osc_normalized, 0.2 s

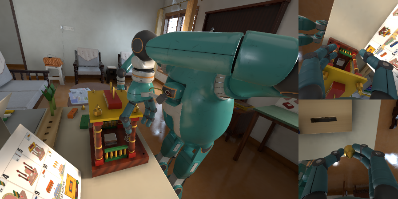R 310 -449 63, 0 0 -100, -4 -100 0, 18, tips 0 -17 145, 12 18 147, -12 18 147. L 404 234 294, 0 -1 -100, 91 42 0, 56, tips 0 37 145, 12 -36 147, -12 -36 147. Base. Camera 541 579 539, -40 -83 -38, -92 38 12

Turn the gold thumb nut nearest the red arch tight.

[0.034, 0.186, 0.218, 0.003, 0.009, 0.395, 0.94, 0.000, 0.031, -0.012, 0.000, -0.019, -0.008, 0.000, -0.024, -0.008, 0.147, -0.159, 0.125, -0.001, 0.002, 0.421, 0.26, 0.000, -0.016, 0.000, 0.000, 0.016, 0.000, 0.000, 0.016, 0.000, 0.000, 0.000, 0.000]
